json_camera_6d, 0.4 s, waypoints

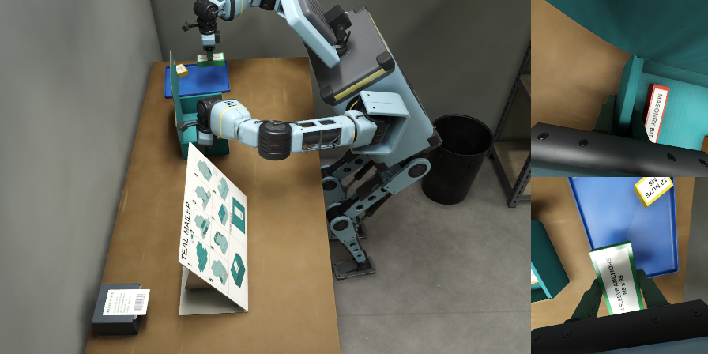R -218 -469 2062, 0 68 73, -11 -73 68, 54. L -234 -86 1861, -26 68 69, -14 -73 67, 17. Base. Camera 1323, -4 -68 -74
{"right": {"position": [-0.218, -0.469, 2.062], "rotation": [-0.994, 0.078, -0.075, -0.109, -0.726, 0.679], "gripper": 0.054}, "left": {"position": [-0.234, -0.086, 1.861], "rotation": [-0.957, -0.076, -0.280, -0.138, -0.731, 0.669], "gripper": 0.017}, "base": [0.000, 0.000, 0.000]}

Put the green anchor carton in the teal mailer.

{"right": {"position": [-0.218, -0.469, 2.062], "rotation": [-0.994, 0.079, -0.075, -0.109, -0.727, 0.678], "gripper": 0.051}, "left": {"position": [-0.236, -0.132, 1.805], "rotation": [-0.958, -0.076, -0.275, -0.133, -0.734, 0.666], "gripper": 0.056}, "base": [0.000, 0.000, 0.000]}
